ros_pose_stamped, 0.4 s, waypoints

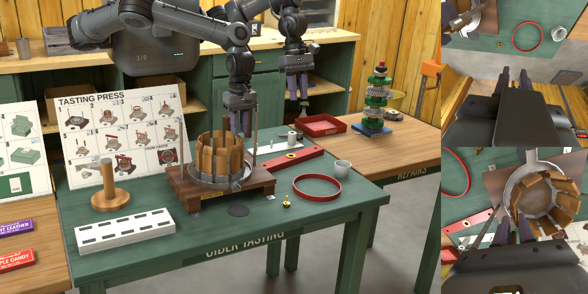R 443 136 978, 0 1 -100, 0 -100 -1, 21. L 511 300 1089, 30 0 -95, 8 100 2, 24. Base. Camera 1594 -433 1518, -83 36 -42, 40 92 1
right_pose: {position: {x: 0.4431, y: 0.1360, z: 0.9785}, orientation: {x: -1.000, y: 0.000, z: 0.000, w: 0.005}}
right_gripper: {position: 0.0209}
left_pose: {position: {x: 0.5106, y: 0.2999, z: 1.0887}, orientation: {x: 0.040, y: 0.988, z: 0.005, w: 0.151}}
left_gripper: {position: 0.0240}
base: {forward: 0.0000, left: 0.0000, turn_left: 0.000}

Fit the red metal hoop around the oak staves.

right_pose: {position: {x: 0.4577, y: 0.0443, z: 1.0427}, orientation: {x: -0.999, y: 0.000, z: -0.039, w: 0.005}}
left_pose: {position: {x: 0.5224, y: 0.2971, z: 0.9445}, orientation: {x: 0.204, y: 0.977, z: 0.012, w: 0.058}}
left_gripper: {position: 0.0239}
